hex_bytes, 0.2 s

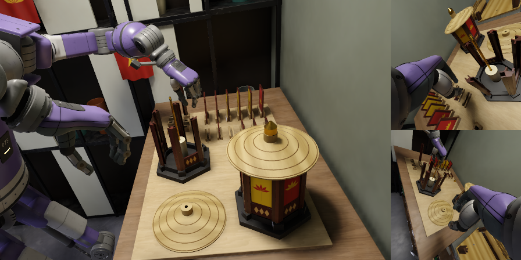R -208 279 372, 1 100 0, 77 -1 64, 34, tips 15 22 124, 21 72 125, 4 71 125, -12 72 122. L -76 389 762, 7 99 8, -82 1 57, 7, tips 15 -31 124, 15 -63 125, 7 -44 74, -10 -40 66. Base. Camera 564, -8 54 84, 99 15 0

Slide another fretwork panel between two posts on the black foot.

800800800800800800A3A80080080080080080080080080080080080073C77E9397BE78A640ED5800800800800800800800800800800800800800800800
